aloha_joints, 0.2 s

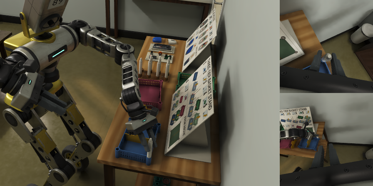R joints 4 115 20 93 -43 64 -23, 456 -367 406, 63 43 -64, 56 -83 0, 15. L joints 86 -6 -89 52 -119 59 44, 627 -113 105, 56 -23 -79, -38 -93 0, 26. Torso joints 325. Base. Camera 909 -804 920, -35 72 -60, 88 47 4
[1.503, -0.109, -1.558, 0.913, -2.069, 1.037, 0.760, 0.24, 0.069, 2.000, 0.348, 1.615, -0.758, 1.126, -0.408, 0.13, 0.325, 0.000, 0.000, 0.000]

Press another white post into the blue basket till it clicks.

[1.530, -0.045, -1.556, 1.054, -2.079, 1.089, 0.829, 0.24, 0.069, 2.000, 0.348, 1.615, -0.758, 1.125, -0.408, 0.13, 0.325, 0.000, 0.000, 0.000]
